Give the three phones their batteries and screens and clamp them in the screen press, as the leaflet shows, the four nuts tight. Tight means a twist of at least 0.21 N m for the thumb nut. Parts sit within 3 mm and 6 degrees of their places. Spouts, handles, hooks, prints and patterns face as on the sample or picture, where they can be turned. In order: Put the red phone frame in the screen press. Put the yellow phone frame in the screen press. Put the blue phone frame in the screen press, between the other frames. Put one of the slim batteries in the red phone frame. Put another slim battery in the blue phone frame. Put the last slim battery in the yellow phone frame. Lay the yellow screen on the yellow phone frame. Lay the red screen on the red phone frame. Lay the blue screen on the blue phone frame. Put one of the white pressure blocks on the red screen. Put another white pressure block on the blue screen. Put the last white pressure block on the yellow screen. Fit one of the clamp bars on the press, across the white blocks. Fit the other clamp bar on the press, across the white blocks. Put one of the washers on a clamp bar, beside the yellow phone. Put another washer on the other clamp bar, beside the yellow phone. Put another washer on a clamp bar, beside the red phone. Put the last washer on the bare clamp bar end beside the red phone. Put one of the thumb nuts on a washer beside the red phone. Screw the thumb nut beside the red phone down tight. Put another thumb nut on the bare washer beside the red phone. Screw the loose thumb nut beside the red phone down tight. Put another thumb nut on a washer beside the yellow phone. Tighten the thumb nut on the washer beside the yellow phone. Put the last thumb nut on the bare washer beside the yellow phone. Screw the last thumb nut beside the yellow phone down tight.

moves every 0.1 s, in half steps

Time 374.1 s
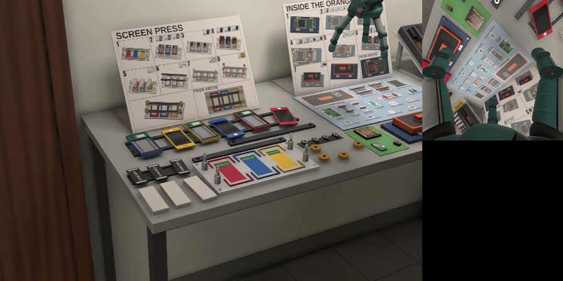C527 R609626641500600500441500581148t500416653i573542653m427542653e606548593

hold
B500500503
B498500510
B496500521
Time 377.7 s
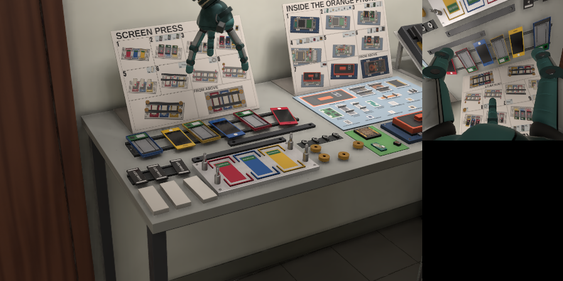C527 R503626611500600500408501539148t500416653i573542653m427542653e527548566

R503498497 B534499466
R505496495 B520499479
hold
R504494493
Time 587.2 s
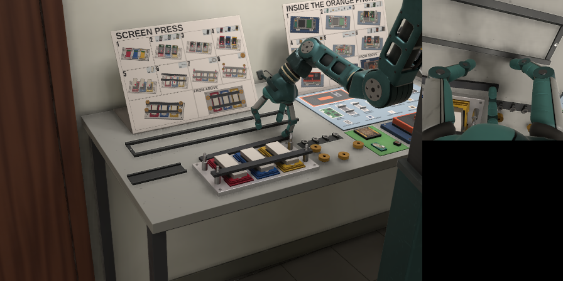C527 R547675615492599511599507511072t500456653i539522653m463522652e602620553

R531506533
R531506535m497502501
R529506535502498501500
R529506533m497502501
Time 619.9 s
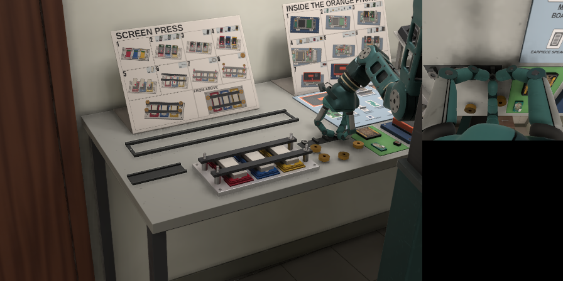C527 R591681606500600500600500493012t500485636i513507636m489506636e614623539

Rt500503499i496498498m501499498
Ri498499499
Ri498499499m502499499
R500498500m503498499
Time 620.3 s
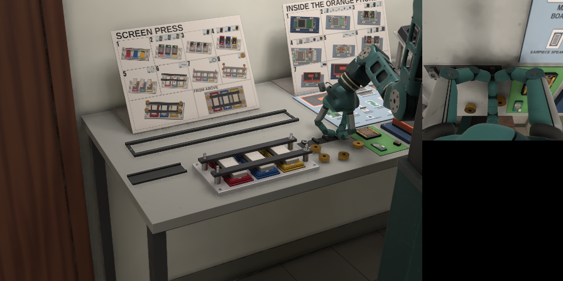C527 R591681606500600500600500493010t500487635i511507635m489507635e614623539

R496484499t500502499i497499498m503498498
R490466497t500501499i498499499
R473450485500496500500t500502499m501499499
R452446474500492500500
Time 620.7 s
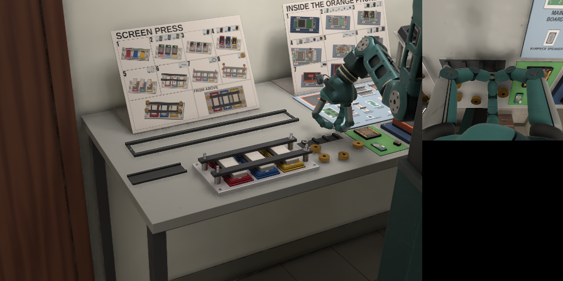C527 R587673604500600500600500494010t500486636i511506635m489506635e613623538

R428452462500490500500
R416462454500488500500i497499499m502499499
R411470450499486502500i497499499
R409476451499486502500t500503498i497499498m503498498
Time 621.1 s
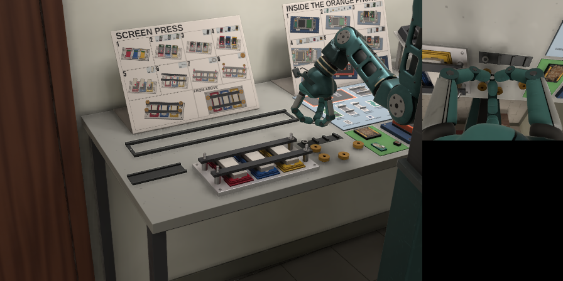C527 R569665595500600500600500504010t500486636i511506636m489506636e612624536

R407482451499488502500i497499498
R407486451499488502500i497499498
R407488451497490501500i497499498
R407490451497492501500
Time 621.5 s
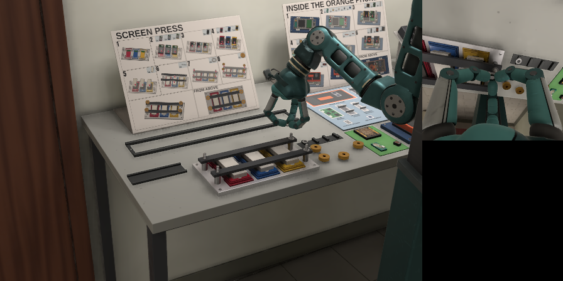C527 R549662584501600500599499512009t500486636i511506636m489506636e609623538

R405492450499494502500
R407494451499494502500
R407496449
R407496449
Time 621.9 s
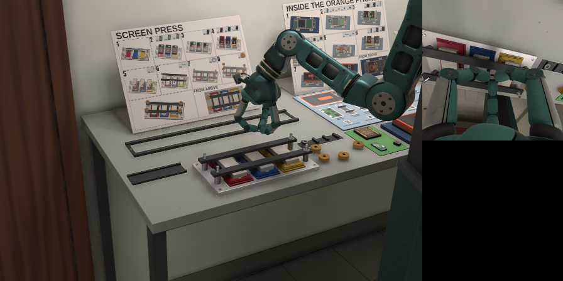C527 R529661573500600500599500515009t500486636i511506636m489506636e601622541

R405498448i497500498
R405500450500502500500i497500498
R407504451500504500500i497500498
R409506451501506503500i497500498
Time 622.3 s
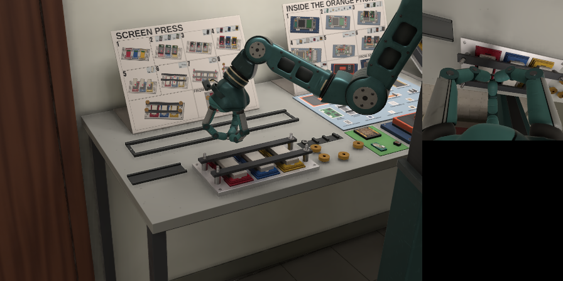C527 R509662563501600500599499513009t500487636i511506636m489506636e588619542

R419512457i497500498
R436516464499504502500i497500498
R461518479499504502500i497500498
R482516490i496500498
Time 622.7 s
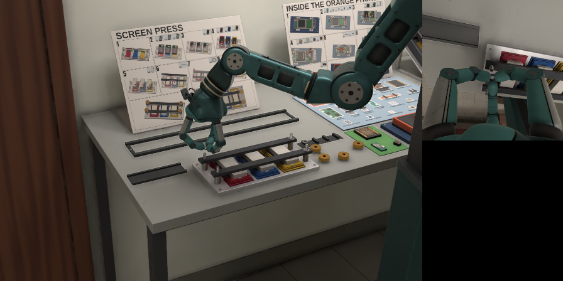C527 R498664557501600500599499510010t500487636i511506636m489506636e578615541

R496510499t500502499i497500499m502499499
Ri498501499m501499499
R502500501i498501499
Ri498501499m502498498
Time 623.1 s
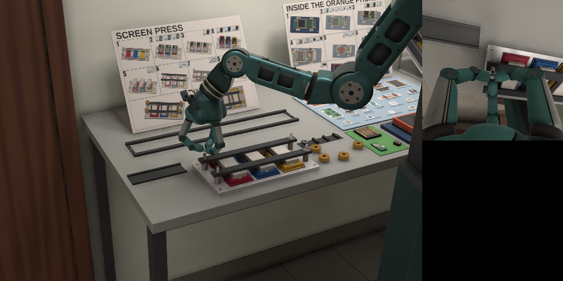C527 R497666556500600500600500510010t500487636i511507636m489506636e578615541

Ri498501499
Ri498501499
Ri497500499
Ri497500499
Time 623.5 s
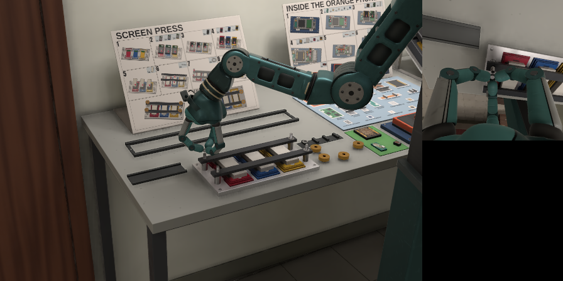C527 R497666556500600500600500510010t500487636i512507636m489506636e578615541

R499500502i497500499
R497506503i498500499
R496510507497500501500i498500499m502499499
R496510505i498500499
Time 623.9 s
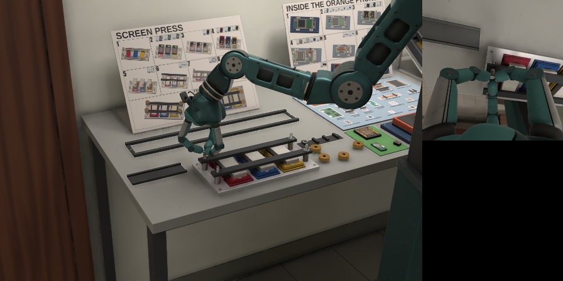C527 R497667557500600500600500510010t500486636i511507636m489506636e578615541

R499508504i498500499
R500508500i498500499
R500510500i498500499
R500514500i498500499
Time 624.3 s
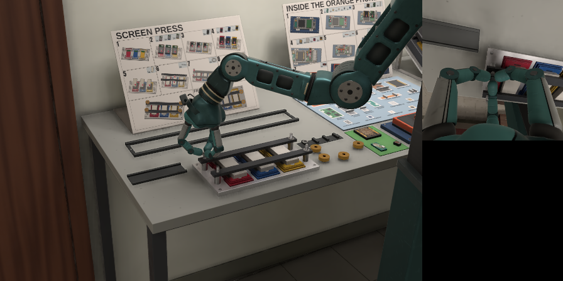C527 R497669557500600499599501510010t500487636i511507636m489506636e578615542

R500518500i497500499
R500516500i497500499
R500512500i497500499
R500508500i498500499
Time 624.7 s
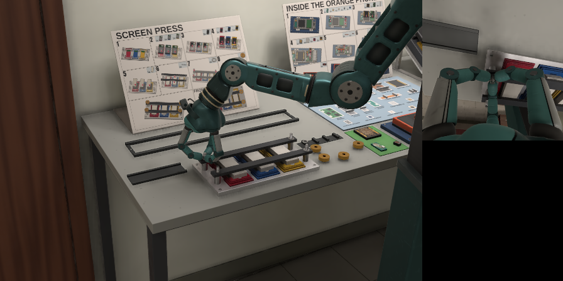C527 R497672557500600499600501510010t500487636i511507636m489506636e578615542

Ri498500499
Ri497500499
Ri497500499m503498498
Ri497500499
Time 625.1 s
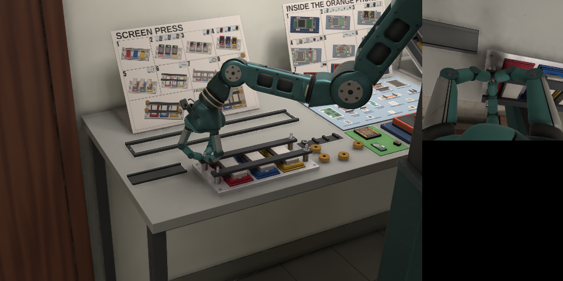C527 R497672557499600499600501510010t500487636i511506636m489506636e578615542

Rt500501500i499500500m501499500
Rt500499500i501500500m499500500
Rt500498500i501501500m499501500
Rt500497500i502501500m498501500
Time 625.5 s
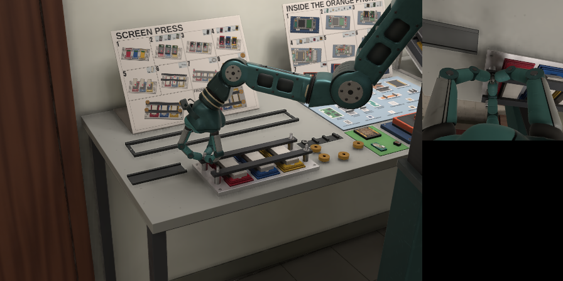C527 R497672557499600499600501510011t500486635i512507635m488507636e578615542

Rt500497500i503502500m497502500
Rt500494501i506503501m494503501
Rt500494501i507504501m493504501
Rt500494501i506504502m494504501
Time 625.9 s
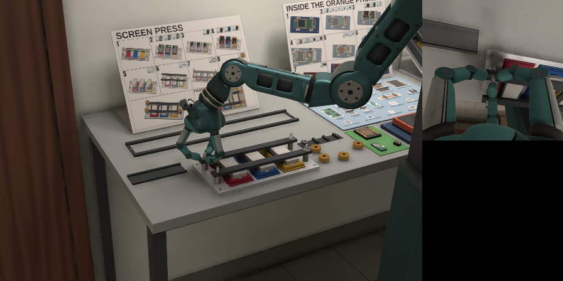C527 R497672557499600499600501510022t500481635i516509635m483510636e578615542

Rt500495501i505503502m498501500
Rt500496502i504502502
R500500500t500498502
R500496500t500503500i499500500m502499499
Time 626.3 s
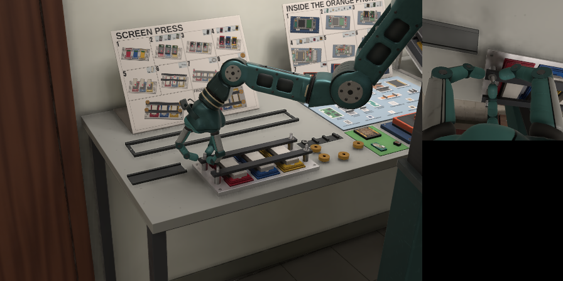C527 R497672557499600499600501510028t500476637i519511636m482511636e578615542

R502482501500502500500t500506497i496498498m504498497
R509466505500504500500m504498498
R529458520500510500500i496498498
R554460534500516500500t500498501i501501502m498501502
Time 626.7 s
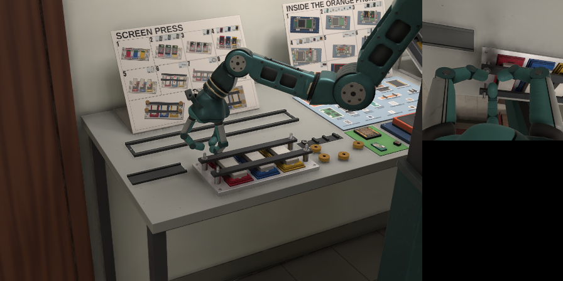C527 R501665560499600499600501505018t500482634i515509634m485508634e580616542

R574470545500520500500t500498502
R586482551501522498500
R590490554501522498500
R590496552501522498500
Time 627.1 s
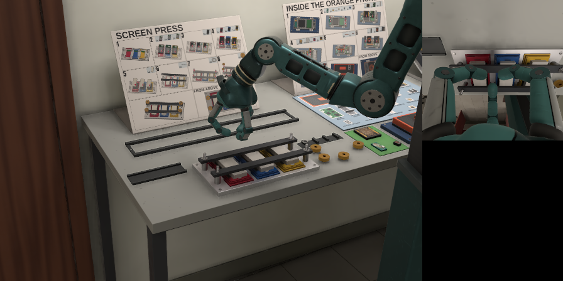C527 R519662571499600499599501489023t500480636i517510636m483510636e592620541

R591500550501524498500
R591502550501524498500
R591504550501524498500
R591508550501526498500
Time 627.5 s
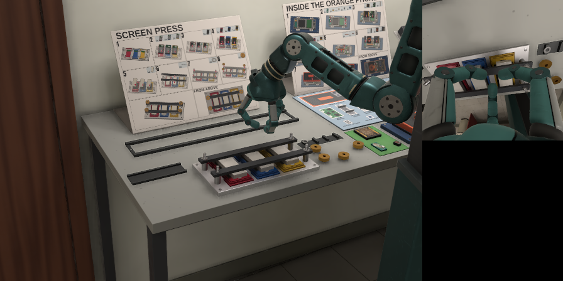C527 R538662581499600499596501472023t500480636i517510636m483510636e604623539

R591512550501528498500
R589516550501528498500
R587522549501528498500
R584530546501526498500
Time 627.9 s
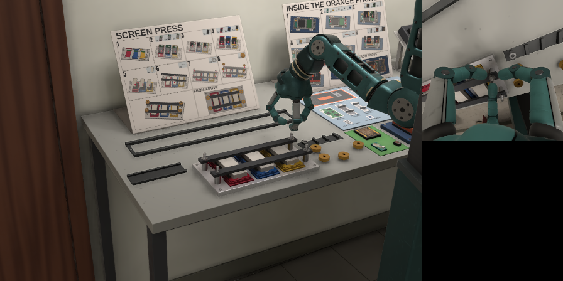C527 R557666592499600499588500452023t500480636i517510636m483510636e612624534

R570542537503522499500
R550548527503516499500
R527540513501510498500
R509526505
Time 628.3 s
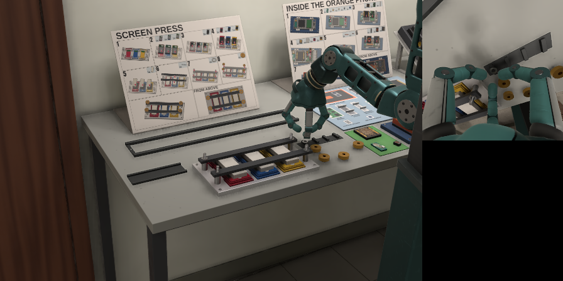C527 R566674597500600499582500443023t500480636i517510636m483510636e615624531

hold
R500504500
hold
hold
hold
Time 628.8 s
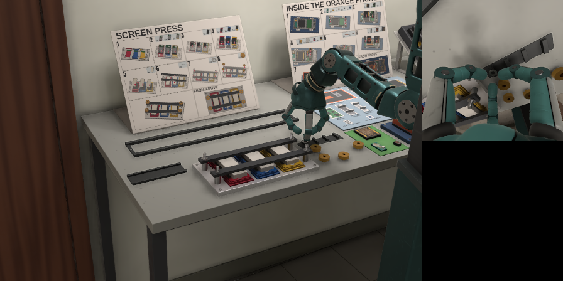C527 R566676597500600500583500443023t500480636i517510636m483510636e615624531

R498512499
R498526499
R500528500
R500520500
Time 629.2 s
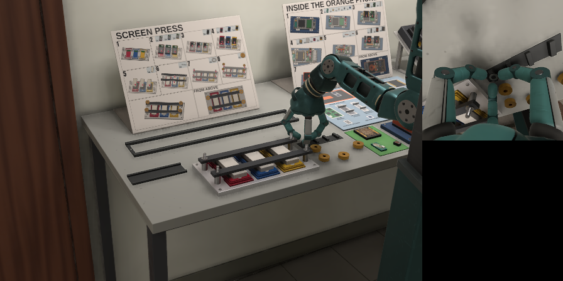C527 R566680597500600500583500444023t500480636i517510636m483510636e615624530

R500510500
R500504500
hold
hold
Rt500506500i496498500m503498501
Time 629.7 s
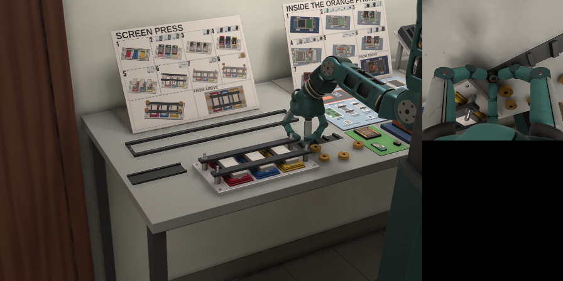C527 R566681596500600500583500444023t500480636i517510636m483510635e615624530

hold
Ri496498500
Ri496498500m503498501
Rt500499500i496498500m503498501
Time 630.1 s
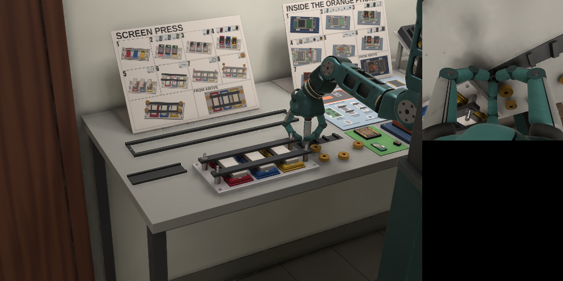C527 R566681597500600500583500444013t500485637i513507636m487507635e615624531

Ri496498500m503498501
Ri499500500m501500501
Rt500503498i498499498m501499499
Rt500505498i497498497m503499498
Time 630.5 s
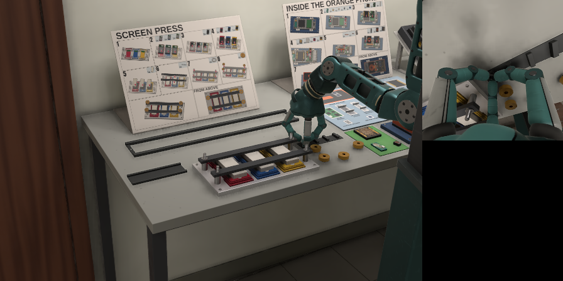C527 R566681597500600500583500443011t500484636i511506636m489507635e615624531

Rt500504498
Ri497498498
Rm503498498
R503492499
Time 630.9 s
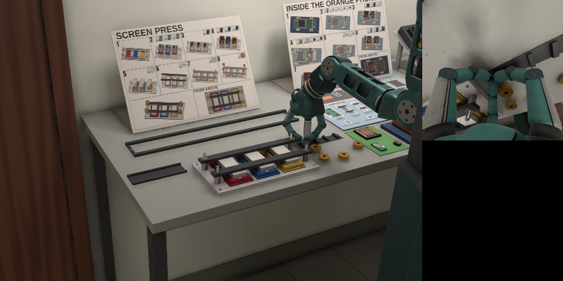C527 R566681597500600500583500444010t500485636i510506635m489507635e615624531

R501474498
R490452491500494500500
R474434477500488500500
R456430461500480500500
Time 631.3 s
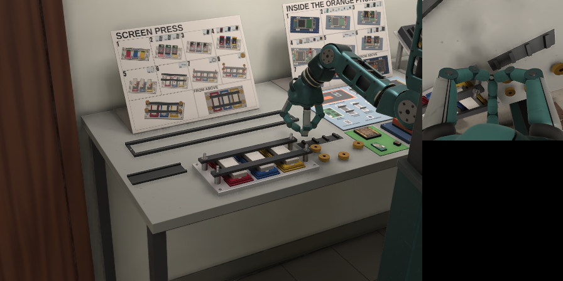C527 R562670593500600500586500448010t500485636i510506635m489507635e615624531

R438438444500470500500
R427452434500464500500
R422466429500462500500
R421476426497462501500
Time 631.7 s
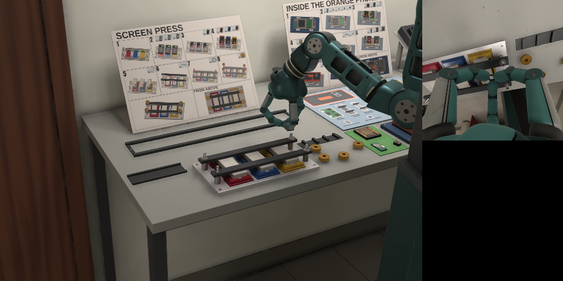C527 R547660579501600501596500472010t500485636i510506635m489507635e612624533

R420480424497462501500
R418486423497464501500
R417490425498466499500
R417494425498466499500i497499499
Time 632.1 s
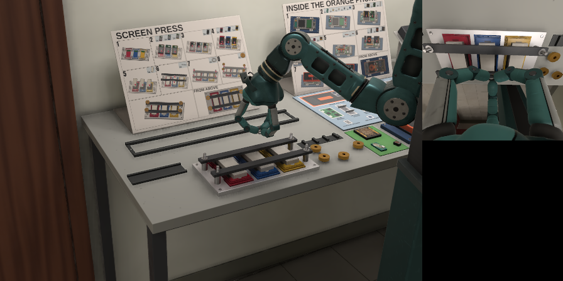C527 R532658565501600501600499495010t500485636i510506635m489507635e605623536

R416498422499468502500
R416504422499470502500
R418510423497472501500
R427520432497476501500
